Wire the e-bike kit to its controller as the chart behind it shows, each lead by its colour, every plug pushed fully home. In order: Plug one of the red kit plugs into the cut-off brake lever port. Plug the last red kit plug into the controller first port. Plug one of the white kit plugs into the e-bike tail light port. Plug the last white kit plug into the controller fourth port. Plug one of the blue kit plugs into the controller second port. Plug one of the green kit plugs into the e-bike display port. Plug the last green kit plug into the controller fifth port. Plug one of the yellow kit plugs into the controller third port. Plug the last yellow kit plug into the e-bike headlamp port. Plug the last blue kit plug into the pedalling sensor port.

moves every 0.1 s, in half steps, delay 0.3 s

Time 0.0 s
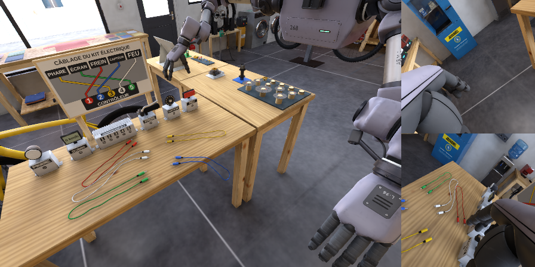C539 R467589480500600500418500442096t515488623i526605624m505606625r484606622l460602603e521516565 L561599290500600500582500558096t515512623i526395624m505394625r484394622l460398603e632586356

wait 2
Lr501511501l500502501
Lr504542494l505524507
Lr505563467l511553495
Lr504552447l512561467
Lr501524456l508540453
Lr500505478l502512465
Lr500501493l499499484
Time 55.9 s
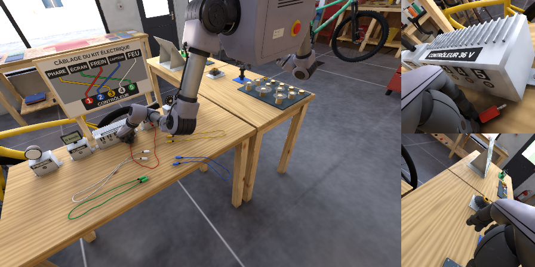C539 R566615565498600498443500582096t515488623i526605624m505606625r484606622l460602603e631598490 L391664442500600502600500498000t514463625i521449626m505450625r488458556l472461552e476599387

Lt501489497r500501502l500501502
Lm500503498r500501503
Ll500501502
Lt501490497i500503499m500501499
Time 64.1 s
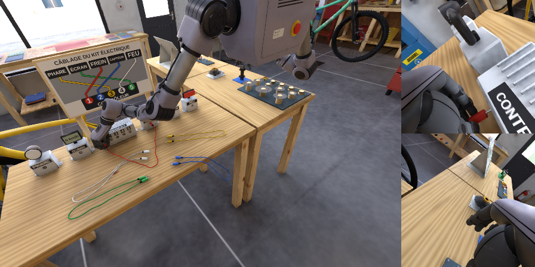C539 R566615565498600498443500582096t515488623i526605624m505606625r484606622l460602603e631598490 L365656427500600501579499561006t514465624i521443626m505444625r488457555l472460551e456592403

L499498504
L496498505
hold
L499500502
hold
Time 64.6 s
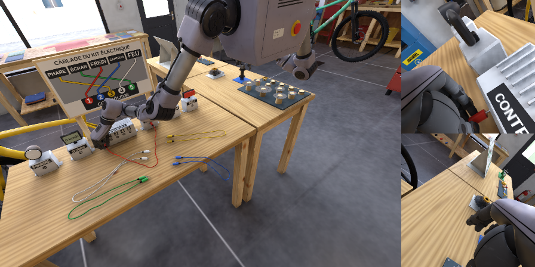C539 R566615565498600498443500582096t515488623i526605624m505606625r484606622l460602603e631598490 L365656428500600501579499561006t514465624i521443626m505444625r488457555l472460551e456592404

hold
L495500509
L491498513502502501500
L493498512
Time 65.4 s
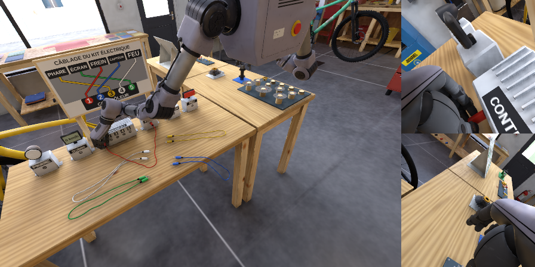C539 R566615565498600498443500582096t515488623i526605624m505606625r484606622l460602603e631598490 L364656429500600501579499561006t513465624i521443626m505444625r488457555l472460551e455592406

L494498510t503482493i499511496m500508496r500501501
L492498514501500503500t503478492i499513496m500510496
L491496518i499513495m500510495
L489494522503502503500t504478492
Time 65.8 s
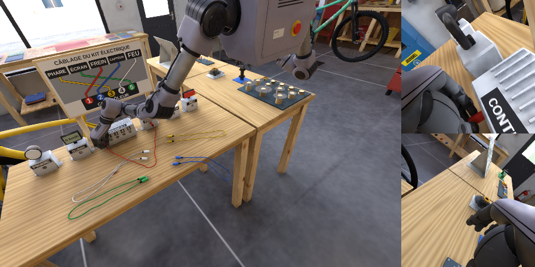C539 R566615565498600498443500582096t515488623i526605624m505606625r484606622l460602603e631598490 L363656430500600501579499561006t514465624i521443626m505444625r488457555l472460551e455591406

L486494525r500499499
L485494527
L487492527
L487492527506502502500
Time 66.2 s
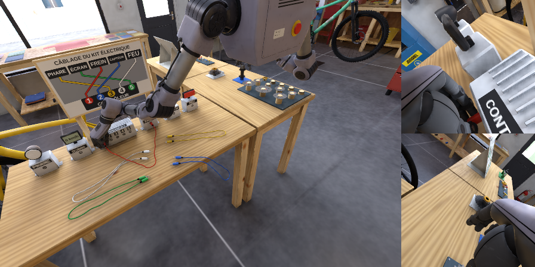C539 R566615564498600498443501582096t515488623i526605624m505606625r484606622l460602603e631598490 L363656430499600500579500561005t512464624i521444626m505444625r488458556l472460551e455591408

hold
hold
L493496512502500501500t504483494i499509496m500508496
L499500502500500500500t502494499i500503499m500503499
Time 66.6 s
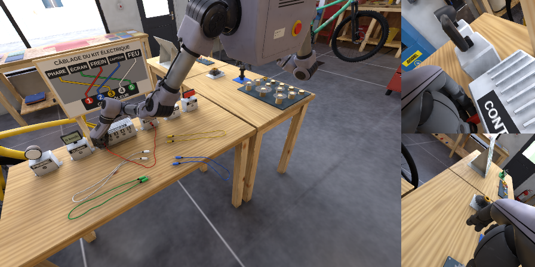C539 R566615564498600498443501582096t515488623i526605624m505606625r484606622l460602603e631598490 L362656430500600500579500561005t511464624i521444626m505444625r488457555l472460551e454591409

L499500502500500500500t500501500i500499500m500499500
hold
L501504503504502501500t499501500i500499500m500499500
L506506500504504501500i500499500m500499500
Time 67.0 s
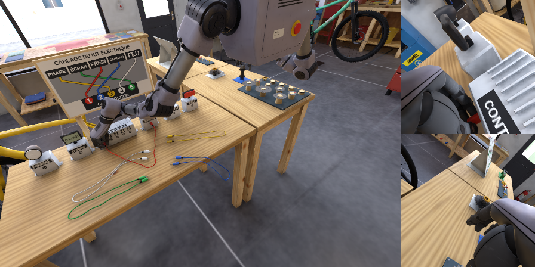C539 R566615565498600498443500582096t515488623i526605624m505606625r484606622l460602603e631598490 L363656430500600500579500561007t512465624i521443626m505444625r488457555l472460551e454591409

L507504498502504501500t500502500i500497500m500497500
Lt501505499i501493499m500494499r500501503l500501502
Lt503504500i501493499r500501505l500501504
Lt503502500i500496500m500497500r500501505l500501505
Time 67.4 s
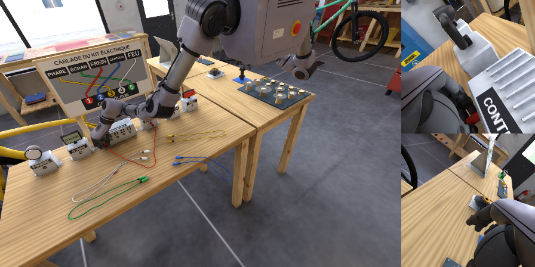C539 R566615565498600498443500582096t515488623i526605624m505606625r484606622l460602603e631598490 L363657431500600501580499560011t511467625i522441626m505441626r488457555l472460551e455592407

Lt503497500i500502500m500502500r500502508l501502507
Lt502494500i500504500m500504500
Lt501494500i499506500m500505500r500502505
Lt500495500i500505500m500504500l500500501
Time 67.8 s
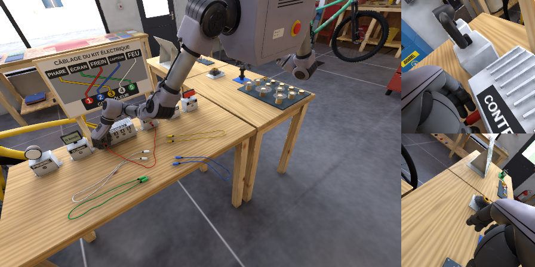C539 R566615565498600498443500582096t515488623i526605624m505606625r484606622l460602603e631598490 L364657430500600502580499559021t514471624i522434625m505436625r488458560l473461555e455592406

Lt500496500i500505500m500504500
Lt500501500i500501500m500505500
Lt500498499i500502499m500501500
Lt501491497i500505498m500503498r500500498l500500499
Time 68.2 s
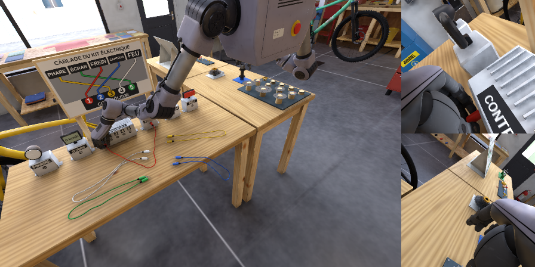C539 R566615565498600498443500582096t515488623i526605624m505606625r484606622l460602603e631598490 L364657430500600502580499559009t515465625i522440626m505441625r489460566l473463559e455592406

Lt502483494i499508497m500505497r500500497l500500497
Lt502485495
Lr500500497
Lr500500497l500500498
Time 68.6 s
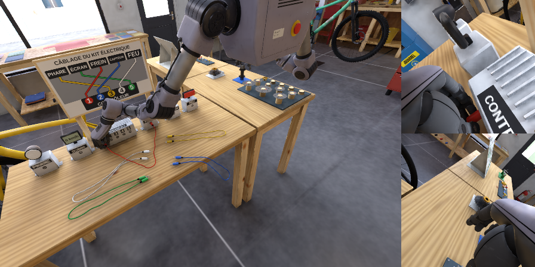C539 R566615565498600498443500582096t515488623i526605624m505606625r484606622l460602603e631598490 L364657430500600502580499559008t515464624i521441625m505443625r489460565l473463559e455592406

Lt502486495i499508497m500506497l500500498
Lr500500497l500500498
Lt502485495i499509497l500500498
L499500502t502482494i499510497m500507497r500499497l500499498
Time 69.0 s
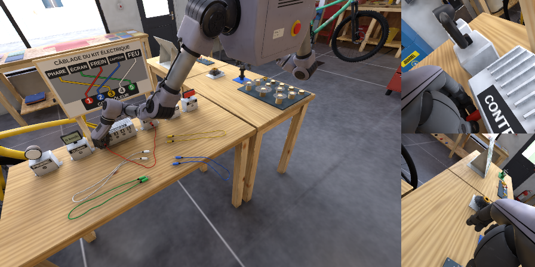C539 R566615565498600498443500582096t515488623i526605624m505606625r484606622l460602603e631598490 L364657430500600502580499559006t515463624i521441625m505443625r489460562l473463556e455592406

L495498507501500503500t503478492i499512496m500509496l500499498
L493494512503500503500t503477490i499513495m500510495r500499498l500499498
L491492518t504475489i499514494m500512494r500499498
L487492523504502501500t505474488i499515494l500499499
L485492528t505475489m500513493r500499499l500499499
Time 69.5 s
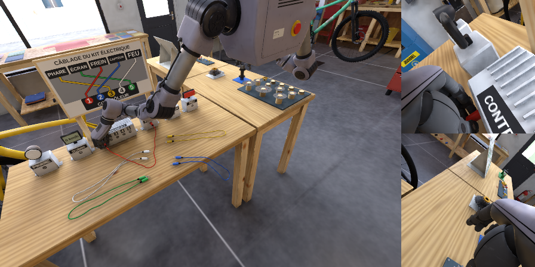C539 R566615565498600498443500582096t515488623i526605624m505606625r484606622l460602603e631598490 L363657430499600502580500560006t514463624i521441625m505443625r488459558l473462553e455592407

L483490532505502504500r500498499
L485490527
L485490527
hold
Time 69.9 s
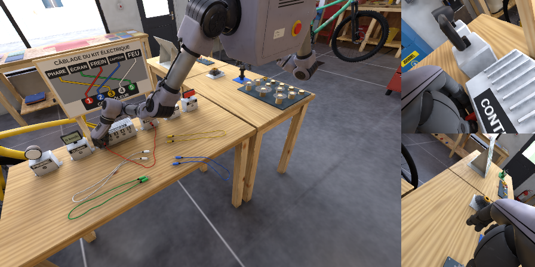C539 R566615565498600498443501582096t515488623i526605624m505606625r484606622l460602603e631598490 L363657432499600502580499560005t513462624i521441625m505442625r488458556l472461551e455591409

hold
L492494516504502501500
L496496505502502501500
L500500500500502500500
L504502495498500499500t505474488m500512494l500499500
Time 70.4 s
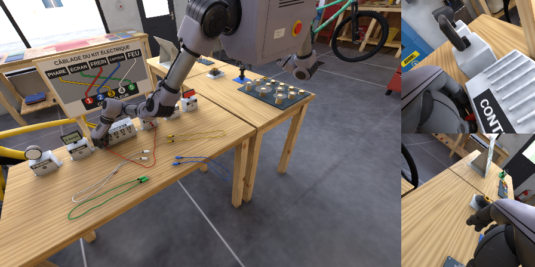C539 R566615564498600498443501582096t515488623i526605624m505606625r484606622l460602603e631598490 L363657432499600502580500560005t513462624i521441625m505442625r488457555l472461551e454591409

hold
hold
L501502496
hold
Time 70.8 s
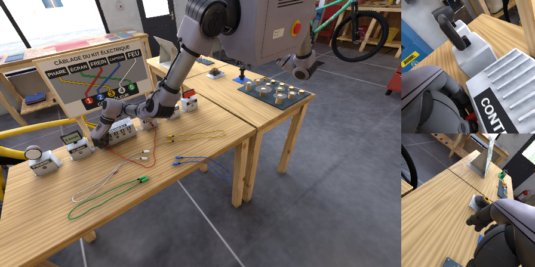C539 R566615565498600498443500582096t515488623i526605624m505606625r484606622l460602603e631598490 L363657431499600502580500560005t514462624i521441625m505443625r488457555l472460551e455592408

hold
Lt503482492i499510496m500508496r500501503l500501502
Lt502497498i500501499m500499499r500501505l500501504
Lt501508501i501494500m500493501r500503508l501503506
Lt501510501i501493500m500492501r500501506l501502506
Lt500510501i501493500m500493501r500501505l500501504
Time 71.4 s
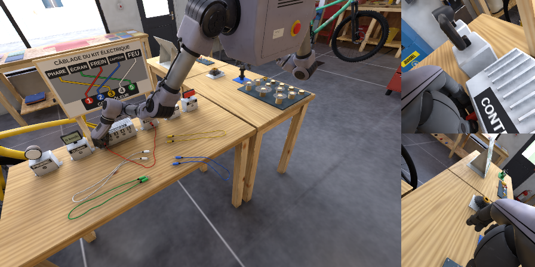C539 R566615565498600498443500582096t515488623i526605624m505606625r484606622l460602603e631598490 L363657431499600502580500560005t514462624i521441625m505443625r488457556l472460551e455592408

Lt500505500i500497500m500497500r500501503l500500503
Lt500501500
Li500501500
hold
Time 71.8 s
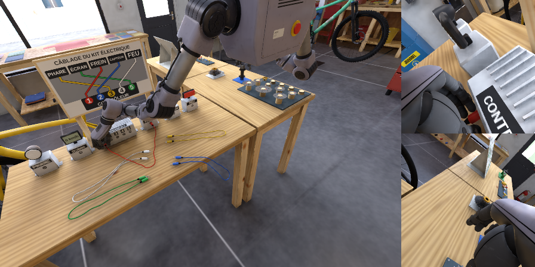C539 R566615565498600498443500582096t515488623i526605624m505606625r484606622l460602603e631598490 L363657430500600501580500560021t515471624i522435625m505435625r489459564l473463558e455592407

L500498500500502500500
L506486496500510500500
L512476492500522500500
L517476489500536500500
L520480488501548498500
